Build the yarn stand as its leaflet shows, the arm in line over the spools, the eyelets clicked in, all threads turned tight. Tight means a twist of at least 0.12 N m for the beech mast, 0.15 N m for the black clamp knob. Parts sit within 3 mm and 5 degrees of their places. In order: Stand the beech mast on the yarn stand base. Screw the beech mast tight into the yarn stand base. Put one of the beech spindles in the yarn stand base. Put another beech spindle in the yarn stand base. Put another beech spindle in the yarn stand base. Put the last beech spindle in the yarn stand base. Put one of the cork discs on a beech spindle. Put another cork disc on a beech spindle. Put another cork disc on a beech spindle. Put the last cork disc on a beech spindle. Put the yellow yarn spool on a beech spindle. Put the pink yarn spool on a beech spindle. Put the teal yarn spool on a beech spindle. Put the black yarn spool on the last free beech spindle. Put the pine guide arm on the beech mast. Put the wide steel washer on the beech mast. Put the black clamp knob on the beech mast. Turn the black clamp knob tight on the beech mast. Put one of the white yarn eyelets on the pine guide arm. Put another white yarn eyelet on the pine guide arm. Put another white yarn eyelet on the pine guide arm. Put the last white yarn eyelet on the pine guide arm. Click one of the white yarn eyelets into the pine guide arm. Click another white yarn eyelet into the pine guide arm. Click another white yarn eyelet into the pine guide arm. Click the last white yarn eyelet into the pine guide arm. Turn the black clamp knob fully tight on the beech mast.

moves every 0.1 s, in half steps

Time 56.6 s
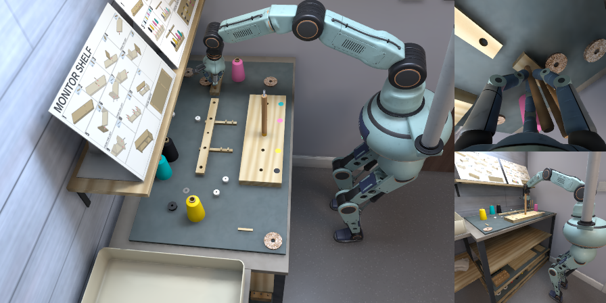C553 R467784557489598514489485598008t500489647i511507648m489506648e555697527

Rt500513491i482489486m519489486
R500498500t500514492i481489487
R500486500i482490488
R500472500
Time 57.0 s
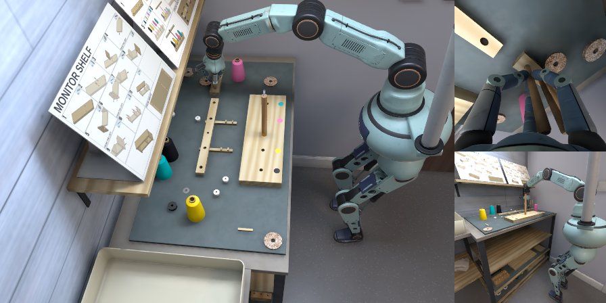C553 R467782557489598514489485598006t500489646i510505646m491505646e555697527

R503466499500498500500
R509466495
R532476484498494499500
R559486470496490498500
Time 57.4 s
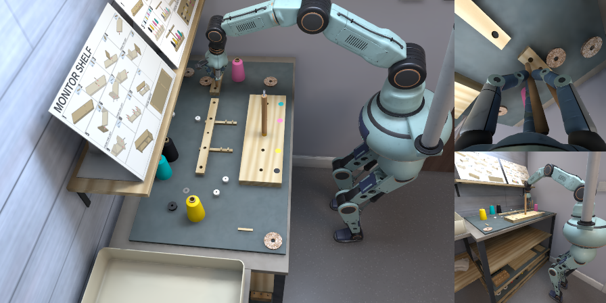C553 R470777555489599513486486598006t500489646i510505646m491505646e558690526

R581488461495490496500
R593490454496488494500
R594492452496488494500
R594492452497490492500
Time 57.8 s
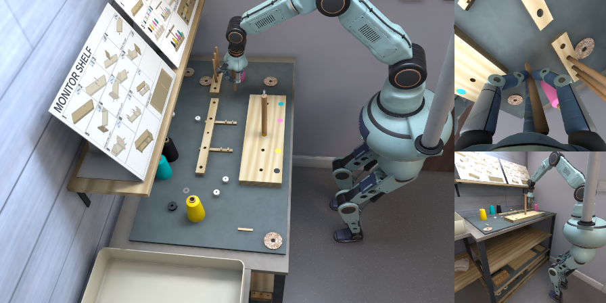C553 R492774545491599509476489597006t500489646i510505646m491505646e570672521

R597494451495490491500
R596494453495488493500
R595494455496486494500
R592496456495486496500
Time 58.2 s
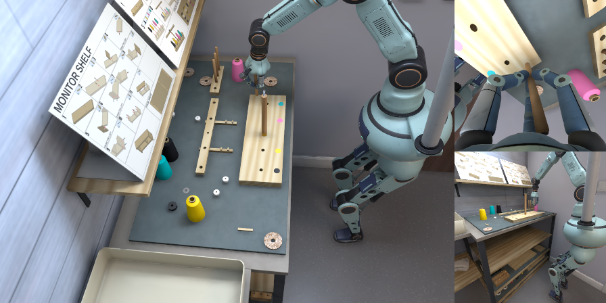C553 R511773536494600507468492594006t500489646i510505646m491505646e584659516

R572502466495490497500
R549506477496492498500
R523506489
hold
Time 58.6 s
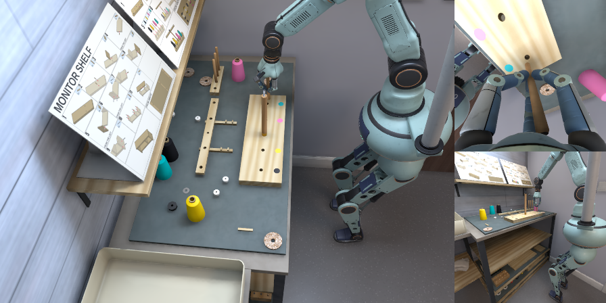C553 R523774530495600504462494592006t500489646i510505646m491505646e591654514

hold
R500500500
R499500497
R494504488503500504500
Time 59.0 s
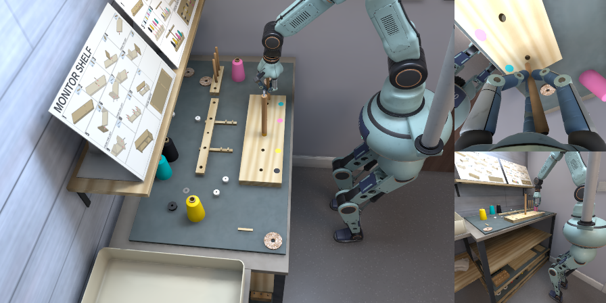C553 R523774530495600504462494592006t500489646i510505646m491505646e591654514

R489510481505500507500
R494512486
R498512495
R500510500
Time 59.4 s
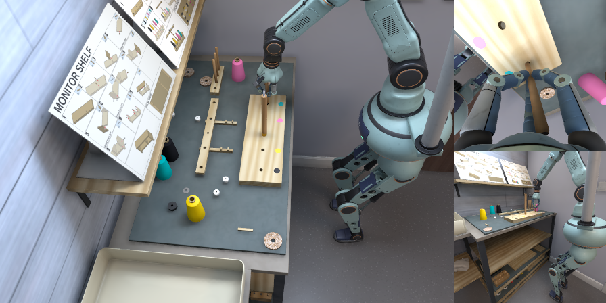C553 R521776527492599506463491592006t500489646i510505646m491505646e590655513

R500508500
R500508500
R500508500
R500506500
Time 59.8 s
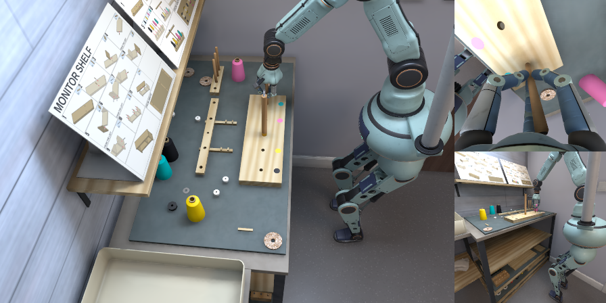C553 R521778527492599506463491592006t500489646i510505646m491505646e589656513

hold
hold
R499508502495500496500t500511494i486493491m514491490
R498516504492498489500t500509495i488494493m512492492
R498520504490498489500t500507497i490495495m510493494
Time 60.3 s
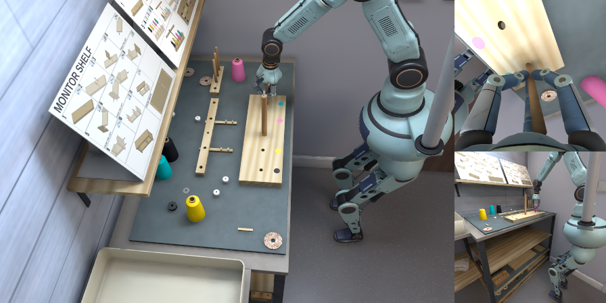C553 R521778527494600504462494592006t500489646i510505646m491506646e587657514

R499524502491500491500t500506497i492495496m509493495
R502528501t500505498i492496497m508494496
R502530501499500497500i493496497m507495496
R500532500t500505498
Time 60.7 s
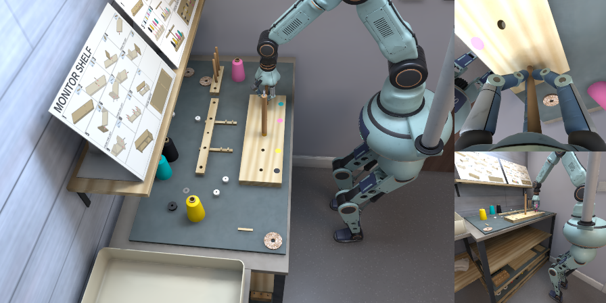C553 R521783528499600500462500592007t500489646i511506646m490505646e583660516

R500534500
R500536500m506496497
R501536498t500505498i493496497m506497497
R501526498i493496496m507497497
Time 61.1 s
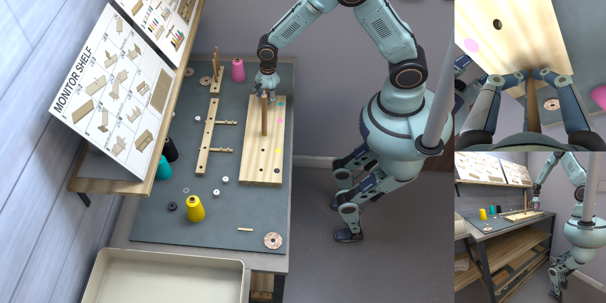C553 R521786528499600500462500592007t500489646i511506646m490505646e581661516

Rm507497497
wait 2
Rt500502499i497498499m503498499
R500524500t500499500i500500501m501500500
R500522500t500498500i502501500m498501500
R500516500t500496500i503502500m496502500
R500502500t500490500i509505499m491505500
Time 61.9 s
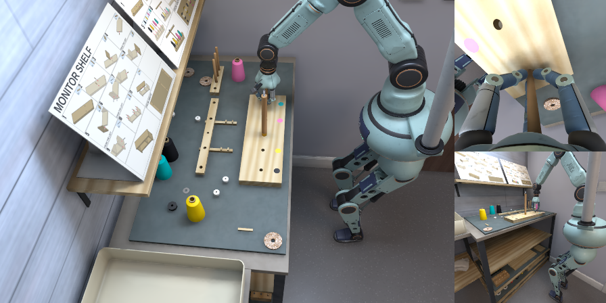C553 R522786528499600500462500592013t500485646i513507646m488506646e581661516

R500480500i508505500m491505500
R500442500m494504500
R503410499
R503400499
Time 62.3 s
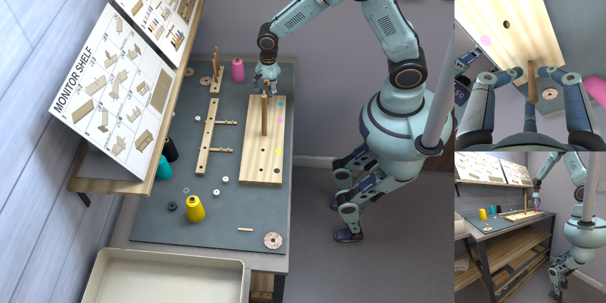C553 R522775528499600500462500592029t500477646i520511646m481511646e588657515

R500404500
R499428502
R496454503500496500500
R486474511502488501500
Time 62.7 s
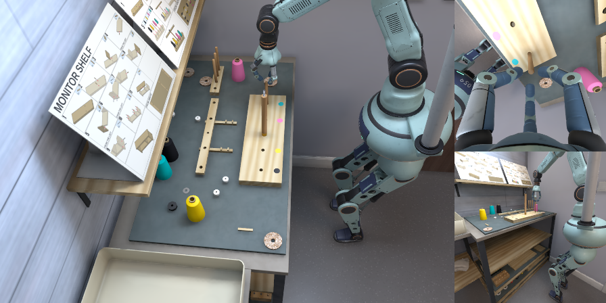C553 R521757528499600500460500591030t500477646i520512647m480511646e596652513

R477486520501480503500
R466492528501472503500
R462496533503466504500
R461500535503464504500
